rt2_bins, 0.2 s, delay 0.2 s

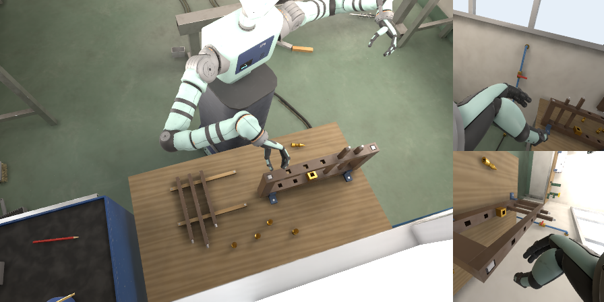R 531 -236 282, 74 -34 -59, 40 92 -3, 30, tips 13 18 105, 18 60 106, 4 61 105. L 408 387 384, 22 -84 -50, -97 -26 0, 56, tips 13 -5 104, 18 -74 106, 4 -74 105. Base. Camera 710 -614 1224, -33 26 -91, 60 80 1

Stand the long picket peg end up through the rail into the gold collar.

0 122 94 113 131 133 130 159 128 128 128 128 128 128 128 128 128 128 128 128 128 128 128 77 128 128 128 128 128 128 128 128 128 128 128 128
